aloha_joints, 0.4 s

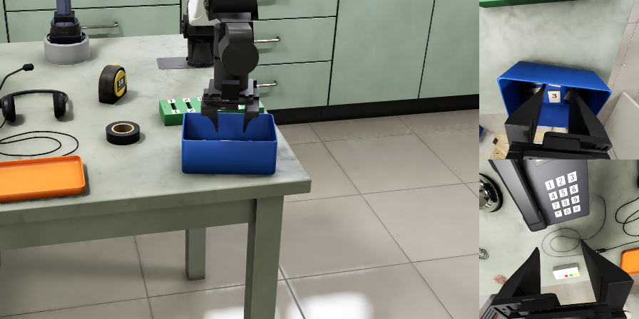R joints 1 28 71 84 91 1, 399 -294 118, -5 -3 -100, 0 100 -3, 75. L joints 2 45 57 75 90 -9, 489 296 51, 5 1 -100, 19 98 1, 44. Camera 1652 83 638, -86 17 -48, 18 98 4
[0.029, 0.792, 0.992, 1.306, 1.577, -0.165, 0.59, 0.026, 0.492, 1.231, 1.474, 1.596, 0.026, 1.00]

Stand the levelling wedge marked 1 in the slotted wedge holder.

[0.032, 0.799, 1.075, 1.224, 1.565, -0.177, 0.59, 0.026, 0.492, 1.231, 1.474, 1.596, 0.026, 1.00]
